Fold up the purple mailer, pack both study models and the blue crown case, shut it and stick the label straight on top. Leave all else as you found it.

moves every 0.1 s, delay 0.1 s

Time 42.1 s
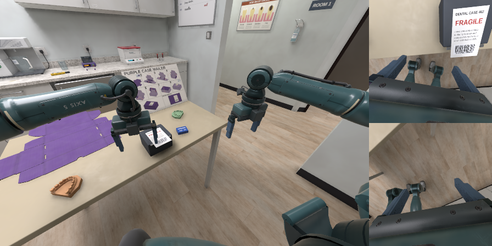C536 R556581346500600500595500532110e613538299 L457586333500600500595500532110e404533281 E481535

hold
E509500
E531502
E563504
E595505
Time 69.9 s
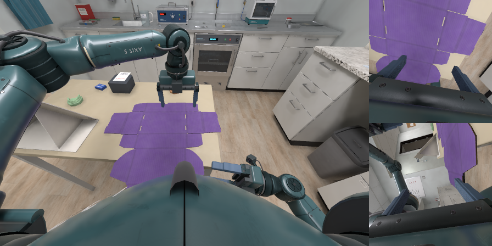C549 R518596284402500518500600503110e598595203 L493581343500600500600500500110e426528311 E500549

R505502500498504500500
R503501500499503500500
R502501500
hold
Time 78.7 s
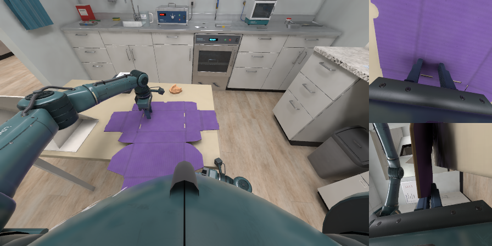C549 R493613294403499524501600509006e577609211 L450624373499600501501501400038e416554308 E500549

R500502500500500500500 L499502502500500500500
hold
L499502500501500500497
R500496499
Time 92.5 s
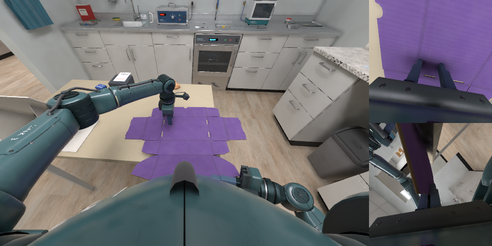C549 R519603282404513524500588452003e595593197 L480624362500600500499500400039e428556310 E500549

R501516491513500500500
R501517491513500500500
R500517492513500500500
R500517493514500500500
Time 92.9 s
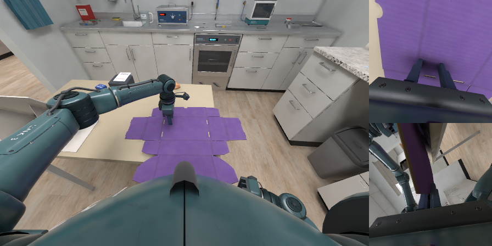C549 R519610279404507527500596472003e588593192 L480624362500600500499500400039e428556310 E500549

R501516494514500500500
R501515495514500500500
R501515496515500499500
R501513498515499499500
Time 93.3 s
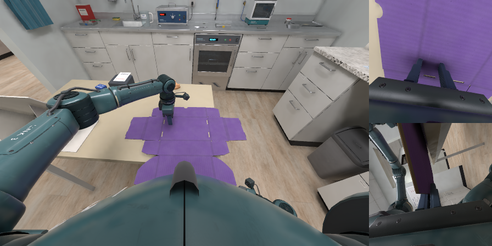C549 R519617278404501528500600494003e582595190 L480624362500600500498500400039e428556310 E500549

R501508502515499500500
R501502505515499500500
R500500505510500500500
R499499503504500500500
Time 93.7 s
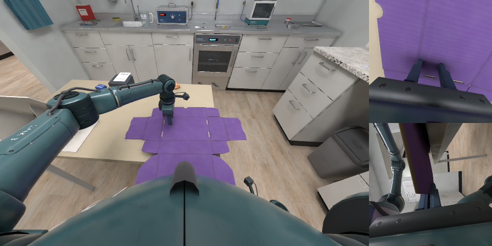C549 R520620279404496527500599514003e578598192 L480624362500600500499500400039e428556310 E500549

R499499503502500500500
hold
hold
R500487510500499500500
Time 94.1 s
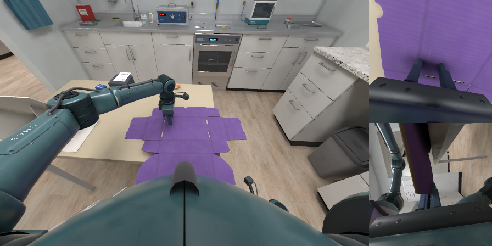C549 R520620279404496527500599515003e577599192 L480624363500600500499500400039e428556310 E500549

R501474519499499500500
R501470523496499500500 L499511499500500500503
R500470525493500500500 L499511498500500500503
R498471526490501500500
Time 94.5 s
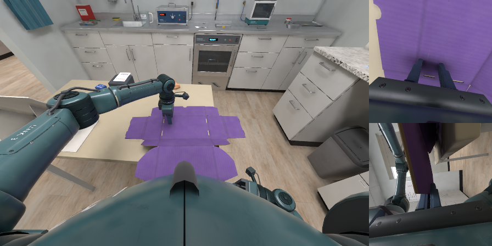C549 R520610285403498525500600509003e581599196 L480624363500600501499501400039e428556310 E500549

R498473528488501500500
R499474530486501501500
R499477531484501501500e514509533
R499479531482501501500
